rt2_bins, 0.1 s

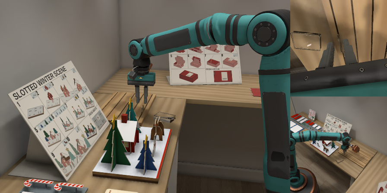R 674 -219 80, 0 0 -100, 97 25 0, 22. Base. Camera 104 933 548, 41 -85 -33, -90 -43 0

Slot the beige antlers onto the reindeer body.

0 128 128 123 128 128 128 205 128 128 128
